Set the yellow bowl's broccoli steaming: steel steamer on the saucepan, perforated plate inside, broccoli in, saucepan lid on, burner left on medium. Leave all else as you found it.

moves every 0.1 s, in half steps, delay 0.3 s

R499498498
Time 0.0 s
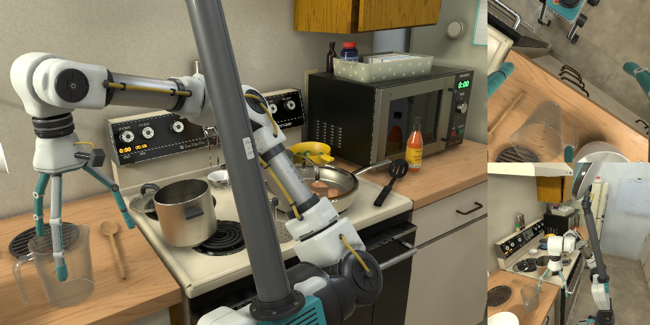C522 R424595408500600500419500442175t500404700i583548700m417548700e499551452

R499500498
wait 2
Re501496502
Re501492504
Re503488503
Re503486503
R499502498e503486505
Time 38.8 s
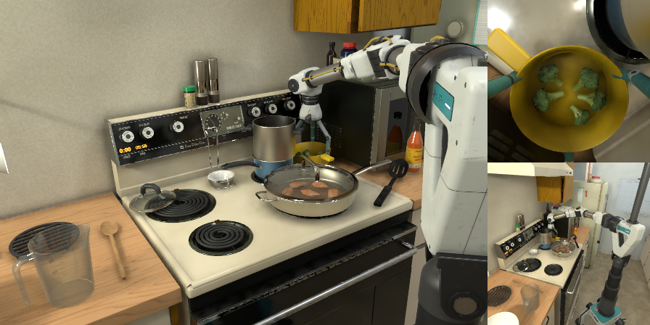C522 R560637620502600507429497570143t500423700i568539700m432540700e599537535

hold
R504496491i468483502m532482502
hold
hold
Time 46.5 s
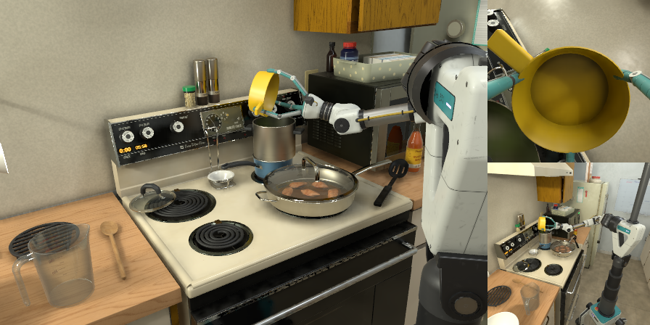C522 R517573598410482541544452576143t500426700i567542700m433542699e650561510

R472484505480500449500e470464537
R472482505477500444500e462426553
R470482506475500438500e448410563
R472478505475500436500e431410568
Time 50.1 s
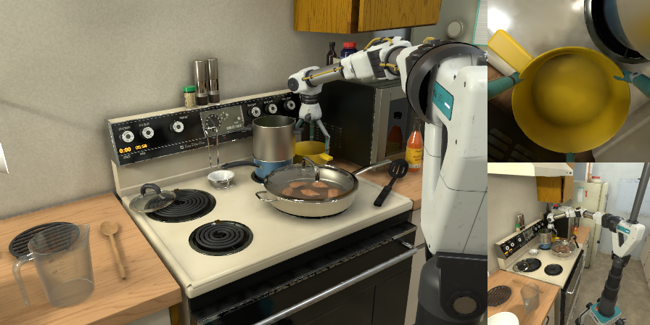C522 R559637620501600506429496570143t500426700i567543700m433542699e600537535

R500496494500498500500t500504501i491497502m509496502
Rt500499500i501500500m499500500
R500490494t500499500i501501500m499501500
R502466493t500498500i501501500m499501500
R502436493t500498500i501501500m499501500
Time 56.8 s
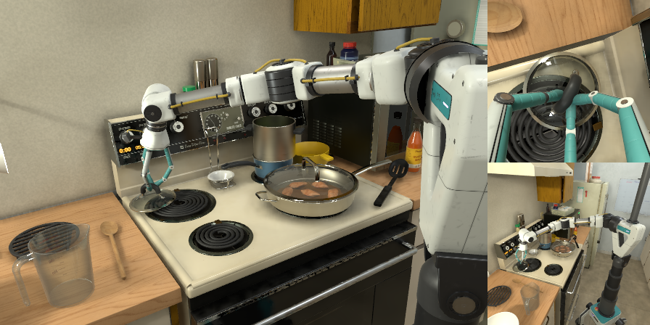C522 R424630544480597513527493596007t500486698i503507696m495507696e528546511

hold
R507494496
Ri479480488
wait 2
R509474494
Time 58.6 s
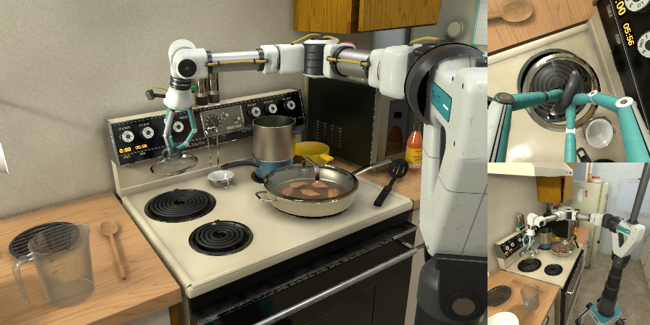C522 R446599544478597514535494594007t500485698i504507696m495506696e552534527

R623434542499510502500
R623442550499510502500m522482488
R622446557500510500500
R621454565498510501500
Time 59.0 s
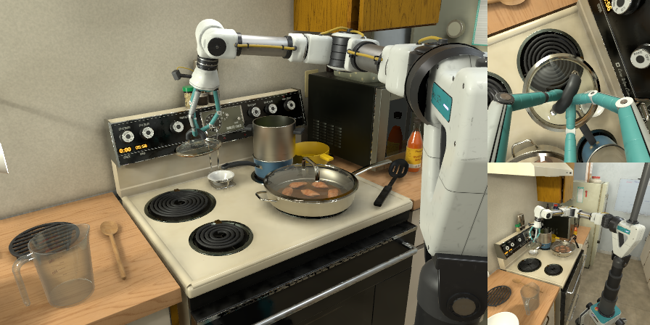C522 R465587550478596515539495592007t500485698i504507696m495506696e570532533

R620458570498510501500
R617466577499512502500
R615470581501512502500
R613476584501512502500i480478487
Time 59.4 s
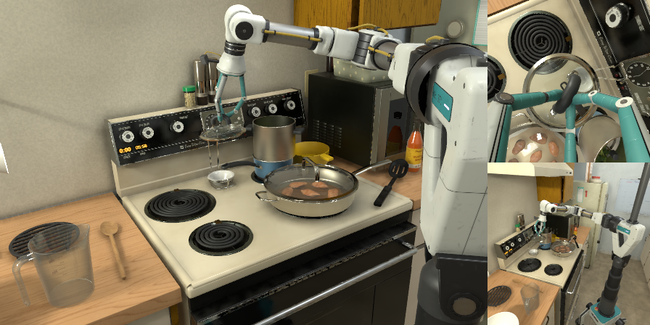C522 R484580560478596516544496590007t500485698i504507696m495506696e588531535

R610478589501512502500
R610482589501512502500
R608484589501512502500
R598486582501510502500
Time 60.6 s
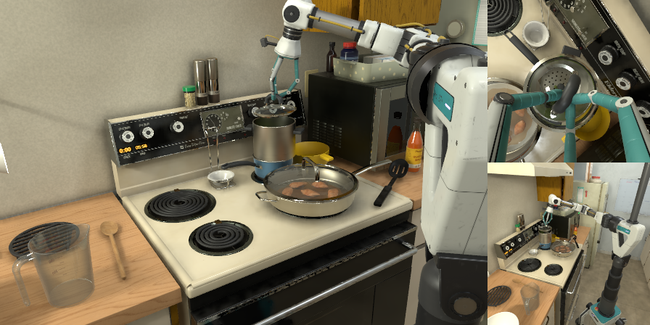C522 R527574595477596518558498582007t500485698i504506696m496506696e617532532

hold
Rt500527489i481478488m520481488
hold
hold
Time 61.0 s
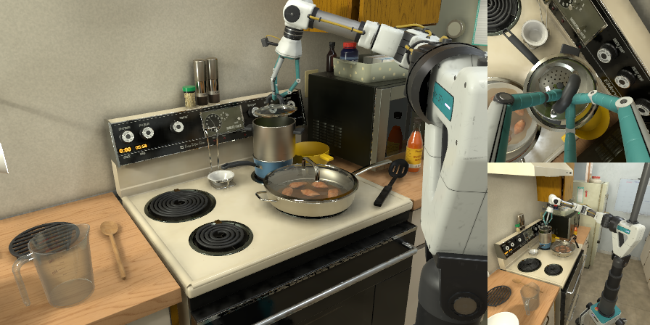C522 R527575596477596518559498581007t500485698i504506696m496506696e617532532

hold
R501496496
R499498496
hold
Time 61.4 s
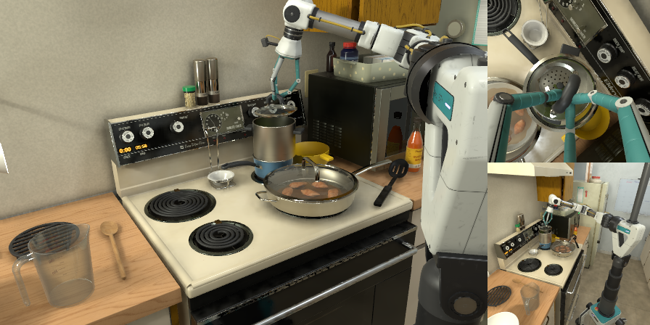C522 R527575596477596518559498581007t500485698i504506696m496505696e617532532

hold
hold
hold
R499508496
R495520495
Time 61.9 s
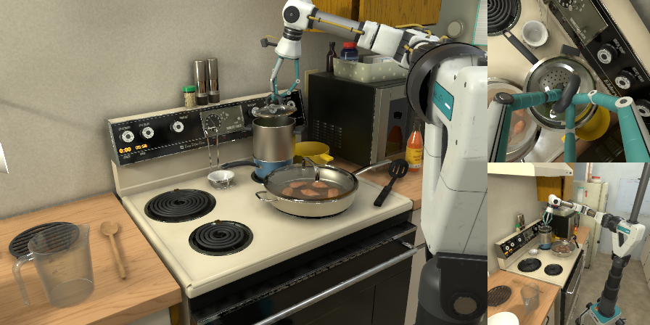C522 R527575596477596518559498581007t500485698i504506696m496505696e617532532

R495526495
R497526497
R499522496
R501518496
R505516497
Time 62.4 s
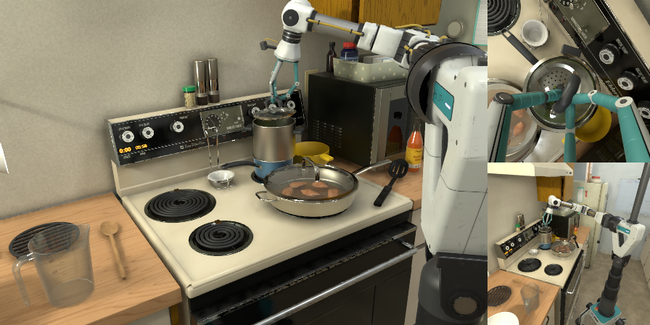C522 R526578596477596518559498581007t500485698i504506696m496505696e617532532

R510514497
R510508497
hold
hold
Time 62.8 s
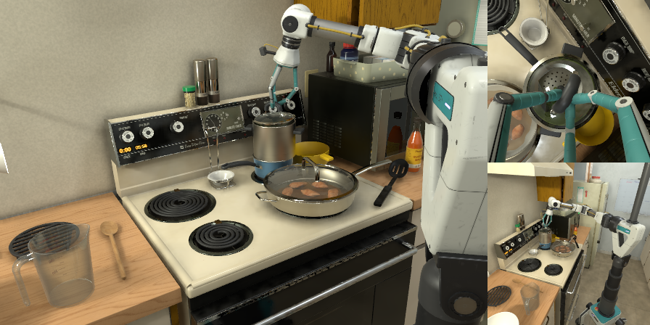C522 R526582596477596518559498581007t500485698i504506696m496505696e617533531

hold
R503498495t500521493i485486492m515486492
Rt500507498i495494498m505495498
Rt500499500i501500500m499500500
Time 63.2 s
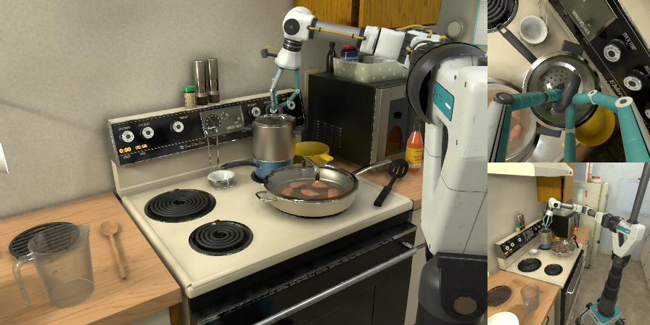C522 R527583596477596518559499581007t500485698i504506696m495505696e618533531

Rt500499500i501500500m499500500
R501496496500498500500t500499500i502500500m499500500
R503492495t500499500i502500500m498500500
R508472492502498501500t500495499i508503500m492503500
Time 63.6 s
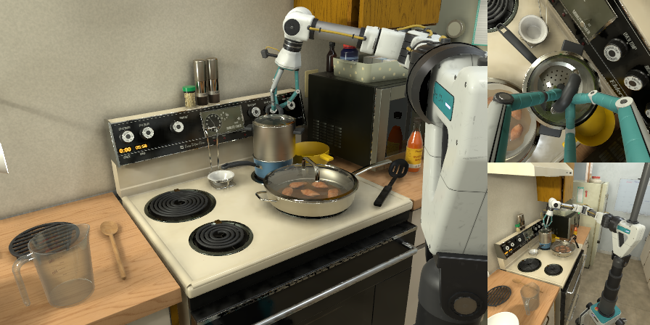C522 R527583596477596518559498581011t500482699i505507697m494506697e619533531

R514452490505500505500t500497500i509503501m492503501
R520448499514500513500t500492501i512505502m489505502
R523456510523502523500t500489501i514506502m487506502
R526476528533502531500t500489500i513505501m487506501
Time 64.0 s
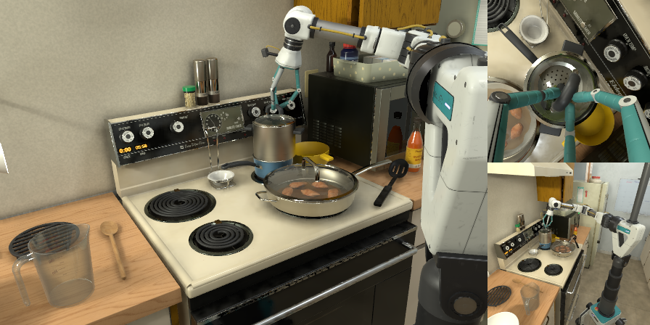C522 R527582595477595519558498582020t500479698i510509697m489508697e619533531

R526494543539502537500t500495500
R522508552541502539500
R521518556542500541500e579540454
R521528563542500541500i501501501m499500501
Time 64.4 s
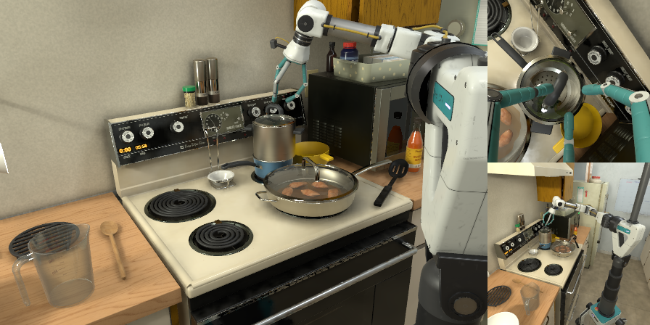C522 R530575599466589531559495581050t500466699i526516699m474515699e628533528

R522536567539500539500
R520542567537500538500
R515544564534500534500
R506544552530500529500
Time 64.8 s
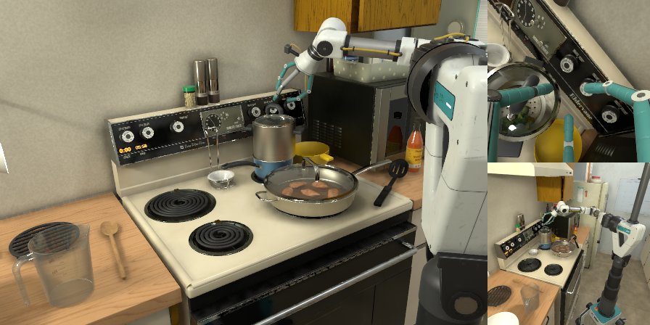C522 R532577610449570549561490578054t500467699i529517699m471516699e641538521

R498542540525500522500
R493528522
hold
hold
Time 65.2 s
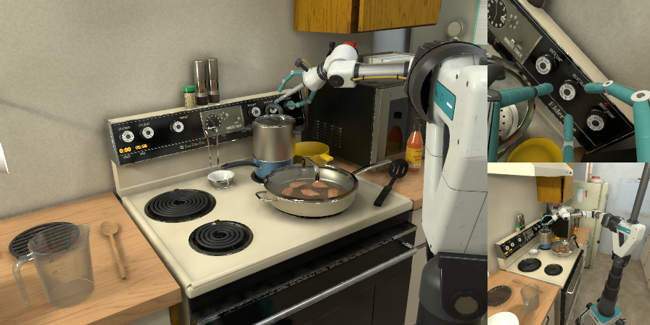C522 R533583622438550560564488576054t500467699i529517700m471516700e647545516

hold
hold
hold
hold
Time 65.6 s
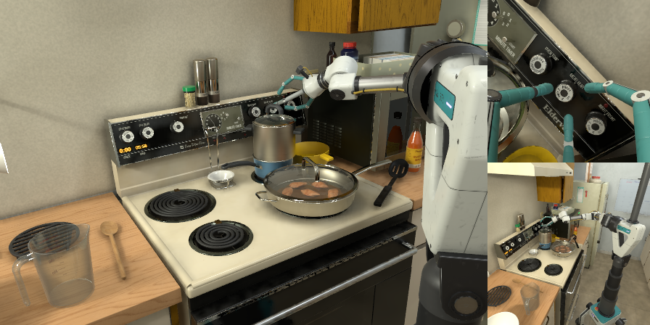C522 R533586624436545563564487575054t500467699i529517700m471516700e647550516

R499498496
R497500497
hold
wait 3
R489516507502504501500t500501500i499499500m501500500
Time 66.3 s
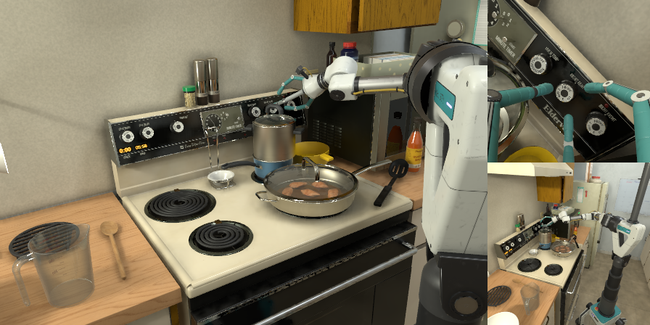C522 R532586624436545563564487575054t500467699i529517700m471516700e646550516

R477534516504506501500
R467540525506506500500
R464532528
R470522527
R476514521
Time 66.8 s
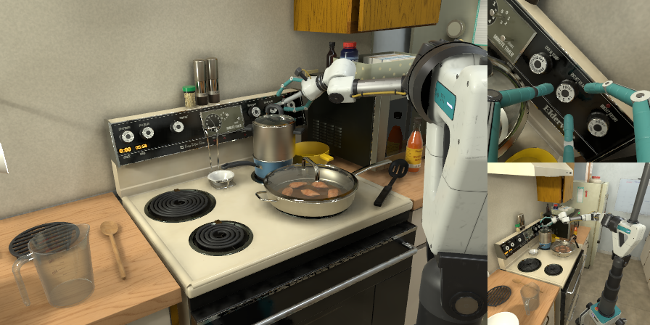C522 R531588626437544564566486574053t500467699i528516700m471516700e645553516

R485506512
hold
hold
Rt500503500i497498500m503498500
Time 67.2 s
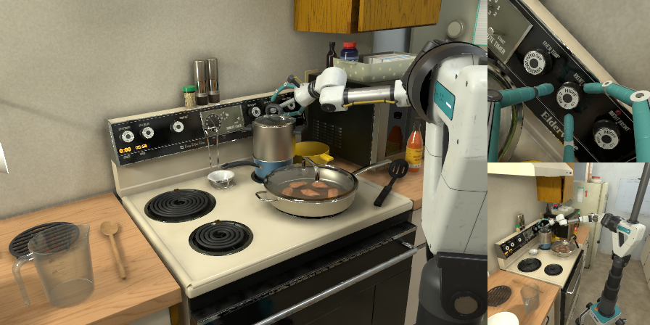C522 R526593631438543566567485573052t500467699i528516700m472516700e638556519

Rt500508500i492496500m508495500
Rt500503500i498499499m502499499
Rt500506499i492496498m508496498
Rt500510497i486492496m514492496
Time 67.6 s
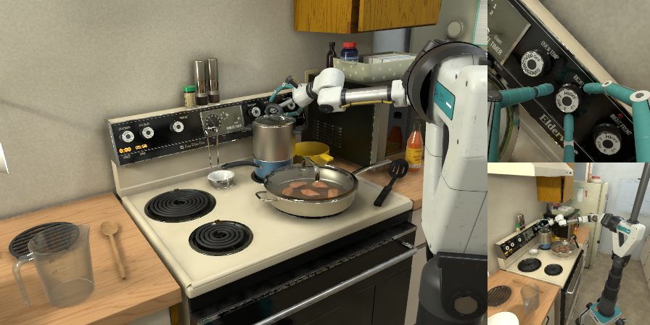C522 R525594632438543566567485573051t500468699i528516700m472516700e637556520

Rt500517495i479488493m522487493
hold
Ri482490494
hold
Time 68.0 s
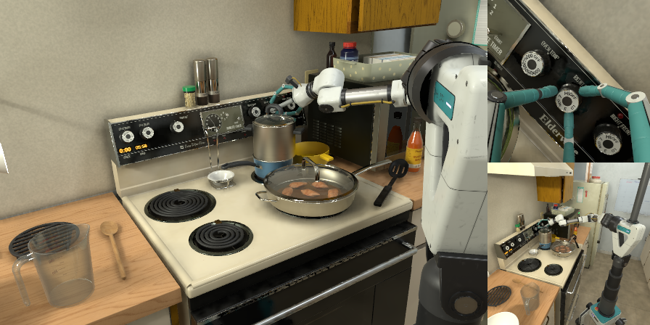C522 R525594632438543566567485573037t500475699i520512698m478513699e637556520

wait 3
R501498496
hold
hold
R501498496477514523500
R503498495456530545500m520486493
R501498496440542563500
R500498494435546569500e480564489
R500498494434546571500
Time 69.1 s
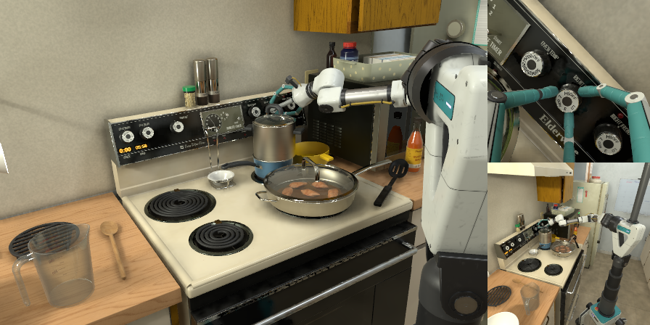C522 R525594632438543566568488572036t500475698i520511698m478513699e637557520

R500498494435544569500t500509498i488494497m513489495
R498498494451532550500
Rt500507499i491496498m510491497
Rt500502500i496498499m503497499
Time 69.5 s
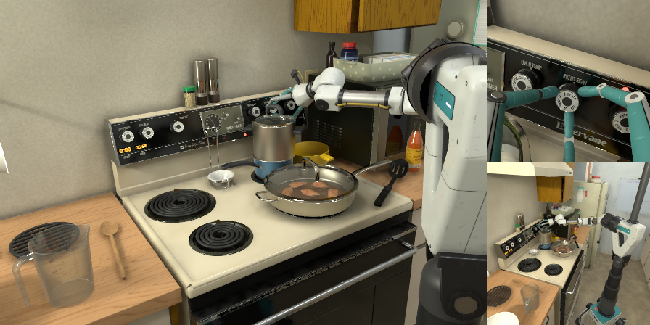C522 R525594632438543566579536550035t500476698i520511698m479513699e635566518

Rt500499500i500500499m499500500
R499498496501500498500i500501500m499500500
R499496496505496495500t500498500i500501500m498501500
R499496496523484477500t500498500i501501500m498501500
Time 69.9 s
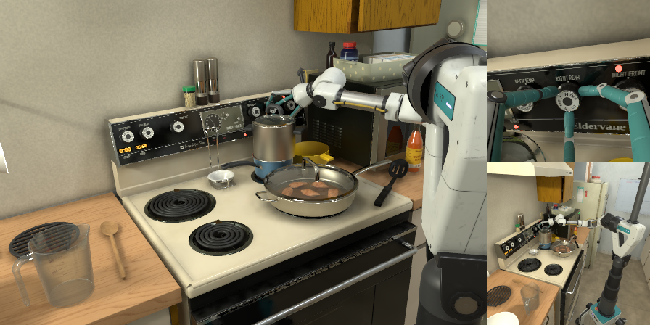C522 R525594631438543566573561529037t500475699i521512699m478514700e633572516

R499496498540472456500t500498500
R501498498555462440500t500500499
R501496496563456432500
R501498496566454429500t500499501i502501501m498500500
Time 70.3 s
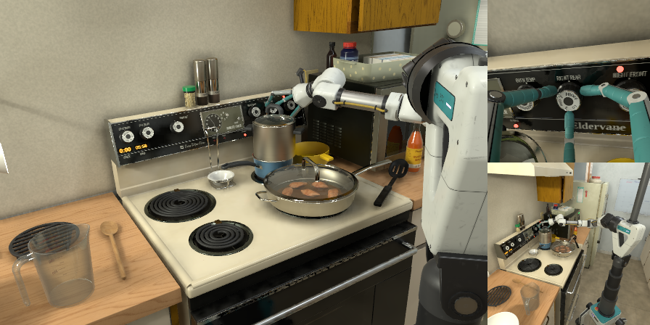C522 R525594631438543566575558533042t500473699i523514699m476515700e633571516

R499498496563454432500
R499498496547466450500t500498501
Rt500501500i498499500m503498499
Rt500504501i496498500m505497500
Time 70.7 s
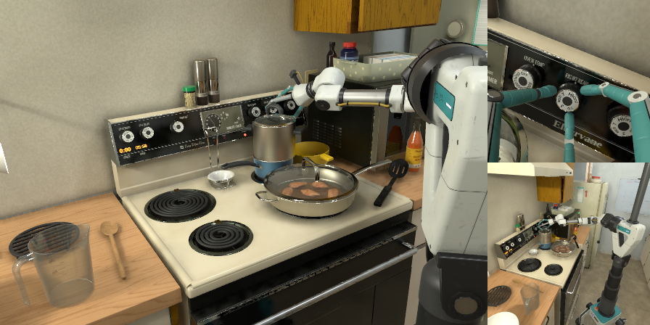C522 R525594631439543566577515562043t500472698i524514699m475515700e636562519

Rt500504500i496498500
R499496496498500501500t500505500i496498500m504497500
R499496498495504505500t500504499i496498499m504497499
R499498498479516522500t500510497i488493496m512493496
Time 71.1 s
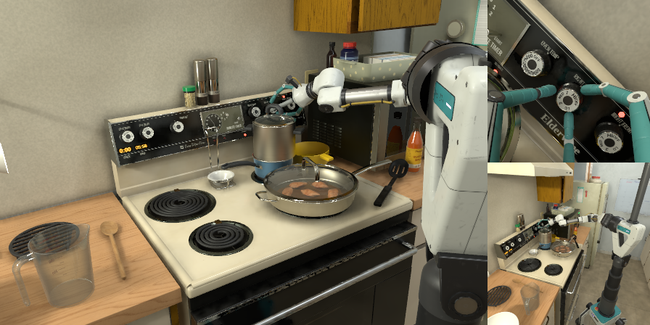C522 R525594631438543566567486573041t500473699i523513699m477514699e637556520

R501498498462528543500t500515495i481489493m520488493e490542492
R501498496445538560500t500517495i479488493m522487492
R501498496437544568500i480489493
R501496496434546571500
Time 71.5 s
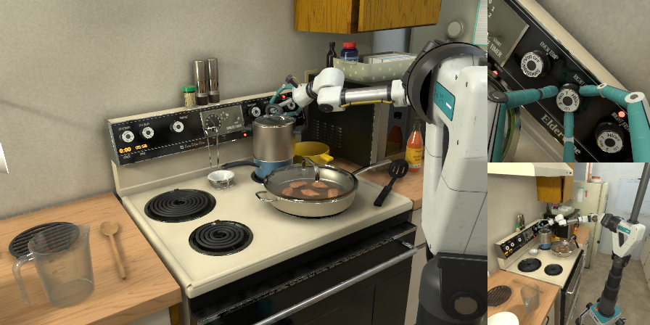C522 R525594631438543566569490571037t500475699i521512699m478513700e637557520

R501496496435544569500
R501496496451532550500m521486492
Rt500511497i485493495m516489494
Rt500504499i495497499m505496498
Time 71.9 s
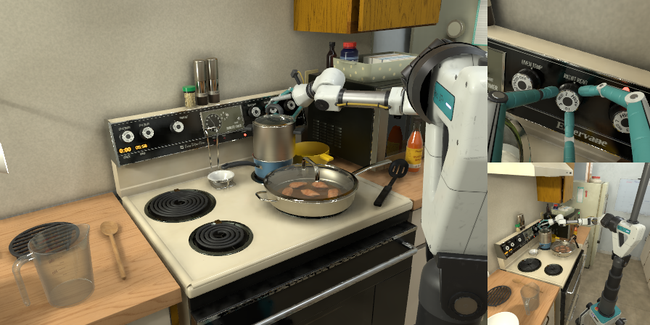C522 R525594632438543566578536550035t500476699i521511699m479513700e635567518

Rt500499500i501500500m499500500
R499498496499500498500t500499500i501501500m499500500
R499498496505498495500t500498500i501501500m499500500
R499498496521486476500t500498500i501501500m498501500
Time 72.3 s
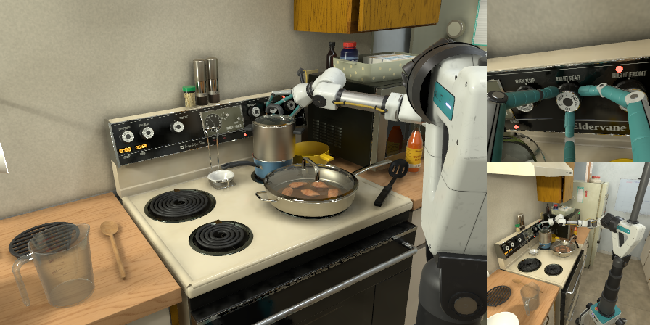C522 R525594632438543565573561530036t500476699i521511699m479514700e633572516

R501498496540472456500t500497500i502502500m497501500
R501496496556460440500
R501496496563456434500i502501500
R499496496567454431500t500499500
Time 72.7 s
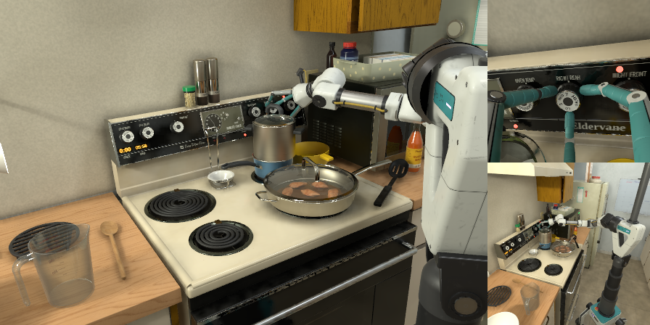C522 R525594631438543566575558532041t500473699i523513699m477515700e633571517

R499498496563454432500t500501501i498499501m503497500
R499498496546466448500t500506501i496498501m505496500
Rt500504500i496498500
R499498496511492489500t500501500i495497500m505497500
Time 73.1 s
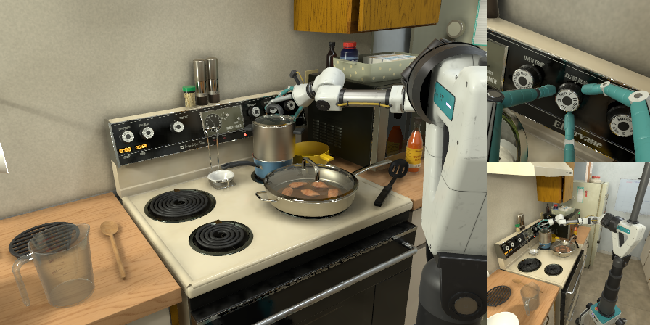C522 R525594631438543566577516562046t500471699i525514699m474516700e636562519

Rt500504499i495497499m505496498
Rt500511497i488493496m513492495
Rt500518495i481488493m521489492
Rt500518494i479487492m522488492
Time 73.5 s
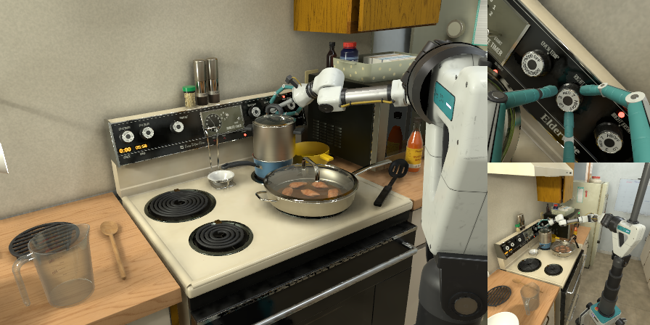C522 R525594631438543566567486573039t500474700i522513700m478513700e637556520

hold
Rt500517495
R501496496487508514500m522487492
R501496496466522536500e489526499
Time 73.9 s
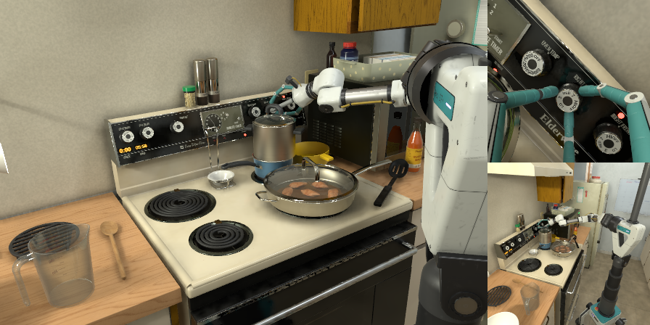C522 R525594631438543566567485573036t500476699i521512699m479513699e637556520

R501496496448536555500
R501496496439544566500
R501496496433546569500
R501496496432546572500i480489493m521485492
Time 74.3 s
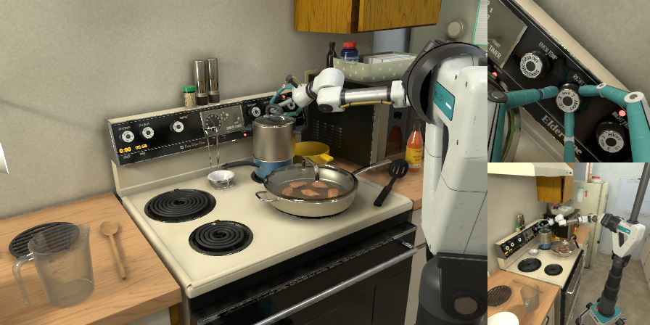C522 R525594632438543566571494570035t500476699i521511699m479513699e637558520

R501496496445538558500
R499496496464524536500
Rt500516496i479491493m522484491
hold
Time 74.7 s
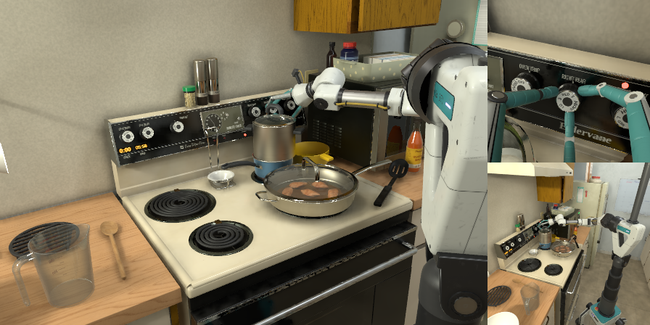C522 R525594632438543566578543545035t500476699i521511699m479514700e635568517

Rt500515496m521483491
hold
hold
Rt500510498i486493496m515488494
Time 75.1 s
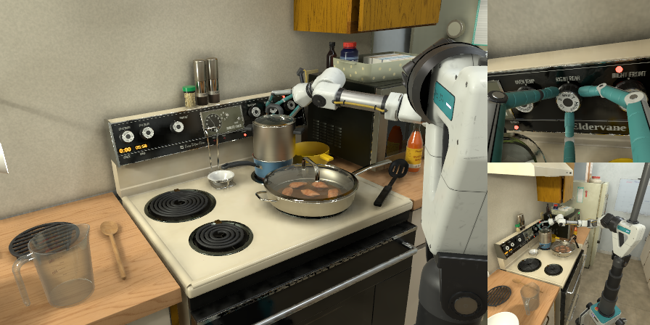C522 R525594632438543566574561529035t500477698i520512699m478514700e633572516

R501498496499500498500t500503499i496498499m505497498
Rt500499500i501500500m499500500
R502496493t500499500i501500500m499501500
R515486479t500498500i501501500m499501500
R533472462500500500500t500498500i501501500m498501500
R553448443t500494500i505503500m495502500e549510464
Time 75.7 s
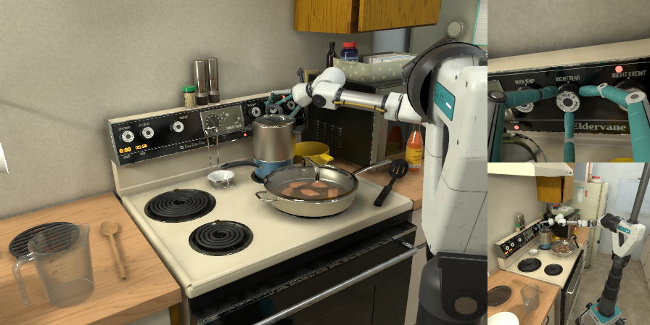C522 R525594632438543566574561529039t500475698i522513699m477515700e633572516

R566428429m496502499
R569412418t500496501i504502500m497501499
R567404410
R560404406m500499500
